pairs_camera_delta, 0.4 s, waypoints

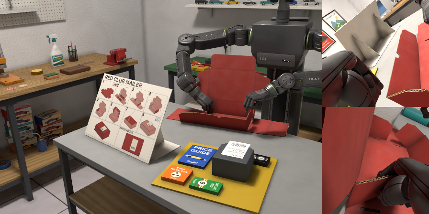R 247 20 1664, 26 77 58, 72 24 -65, 0, tips -1 47 98, 18 39 102, 7 49 106, -9 36 47, -18 36 42. L 379 18 1415, -32 89 32, 94 27 19, 0, tips 18 -37 68, 14 -40 105, 5 -36 63, -8 -34 55, -19 -32 50. Base. Camera 645, -4 -93 -36

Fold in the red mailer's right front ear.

R: position x=+0 y=+8 z=+5 rotation rx=+0.4 ry=+0.1 rz=-0.2 thumb thumb_x=+19 thumb_y=+27 thumb_z=-19 index index_x=-3 index_y=-12 index_z=-8 middle middle_x=-3 middle_y=-24 middle_z=-15 ring ring_x=+0 ring_y=+0 ring_z=+0 little little_x=+0 little_y=+0 little_z=+0 | L: position x=-36 y=+44 z=+3 rotation rx=-0.3 ry=-4.7 rz=-3.4 thumb thumb_x=+1 thumb_y=+0 thumb_z=+0 index index_x=+0 index_y=-1 index_z=+1 middle middle_x=+0 middle_y=+0 middle_z=+0 ring ring_x=+0 ring_y=+0 ring_z=+0 little little_x=+0 little_y=-1 little_z=+0 | base forward=+0 left=+0 turn_left=+0.0
